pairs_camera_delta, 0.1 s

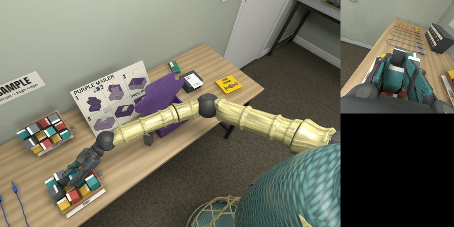R -434 282 889, -69 71 10, -62 -66 42, 39. Base. Camera 1053, 4 -56 -83

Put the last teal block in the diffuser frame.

position x=+0 y=+4 z=+7 grip=-9 | base forward=+0 left=+0 turn_left=+0.0
